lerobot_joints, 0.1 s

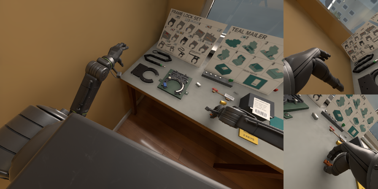R joints 71 58 -105 112 26 -65 98, 491 -263 793, 0 0 -100, 94 -33 0, 24, tips 13 21 104, 20 58 105, 5 58 105, -8 34 56, -18 33 50. L joints -4 29 11 131 18 -46 15, 521 311 998, 70 0 -71, -71 -1 -70, 81, tips 13 10 103, 18 -89 104, 3 -90 105, -11 -90 102, -24 -88 86. Torso joints 709. Base. Camera 117 28 1365, 49 22 -84, 40 -91 0
{"right_j1.pos": 70.8, "right_j2.pos": 58.2, "right_j3.pos": -105.3, "right_j4.pos": 112.4, "right_j5.pos": 25.6, "right_j6.pos": -64.9, "right_j7.pos": 97.8, "right_grip.pos": 30, "right_thumb_x.pos": 12.7, "right_thumb_y.pos": 20.9, "right_thumb_z.pos": 104.3, "right_index_x.pos": 20.1, "right_index_y.pos": 57.6, "right_index_z.pos": 105.3, "right_middle_x.pos": 5.2, "right_middle_y.pos": 58.0, "right_middle_z.pos": 104.8, "right_ring_x.pos": -8.1, "right_ring_y.pos": 34.3, "right_ring_z.pos": 55.5, "right_little_x.pos": -18.1, "right_little_y.pos": 32.7, "right_little_z.pos": 50.3, "left_j1.pos": -3.8, "left_j2.pos": 28.6, "left_j3.pos": 11.4, "left_j4.pos": 130.9, "left_j5.pos": 18.5, "left_j6.pos": -46.5, "left_j7.pos": 15.1, "left_grip.pos": 100, "left_thumb_x.pos": 12.6, "left_thumb_y.pos": 10.4, "left_thumb_z.pos": 103.3, "left_index_x.pos": 17.7, "left_index_y.pos": -89.1, "left_index_z.pos": 104.2, "left_middle_x.pos": 3.3, "left_middle_y.pos": -89.6, "left_middle_z.pos": 105.2, "left_ring_x.pos": -10.5, "left_ring_y.pos": -90.1, "left_ring_z.pos": 102.1, "left_little_x.pos": -23.6, "left_little_y.pos": -87.9, "left_little_z.pos": 85.7, "t1.pos": 708.8, "forward.pos": 0.0, "left.pos": 0.0, "turn_left.pos": 0.0}

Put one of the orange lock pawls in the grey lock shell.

{"right_j1.pos": 70.7, "right_j2.pos": 58.1, "right_j3.pos": -105.4, "right_j4.pos": 112.2, "right_j5.pos": 25.5, "right_j6.pos": -64.8, "right_j7.pos": 97.8, "right_grip.pos": 29, "right_thumb_x.pos": 12.8, "right_thumb_y.pos": 21.9, "right_thumb_z.pos": 104.3, "right_index_x.pos": 20.1, "right_index_y.pos": 56.1, "right_index_z.pos": 105.3, "right_middle_x.pos": 5.2, "right_middle_y.pos": 57.1, "right_middle_z.pos": 104.8, "right_ring_x.pos": -8.1, "right_ring_y.pos": 34.3, "right_ring_z.pos": 55.6, "right_little_x.pos": -17.3, "right_little_y.pos": 32.3, "right_little_z.pos": 49.8, "left_j1.pos": -3.8, "left_j2.pos": 28.6, "left_j3.pos": 11.4, "left_j4.pos": 130.9, "left_j5.pos": 18.5, "left_j6.pos": -46.5, "left_j7.pos": 15.0, "left_grip.pos": 100, "left_thumb_x.pos": 12.6, "left_thumb_y.pos": 10.4, "left_thumb_z.pos": 103.3, "left_index_x.pos": 17.7, "left_index_y.pos": -89.1, "left_index_z.pos": 104.2, "left_middle_x.pos": 3.3, "left_middle_y.pos": -89.6, "left_middle_z.pos": 105.2, "left_ring_x.pos": -10.5, "left_ring_y.pos": -90.1, "left_ring_z.pos": 102.1, "left_little_x.pos": -23.7, "left_little_y.pos": -87.9, "left_little_z.pos": 85.7, "t1.pos": 708.8, "forward.pos": 0.0, "left.pos": -0.1, "turn_left.pos": 0.0}
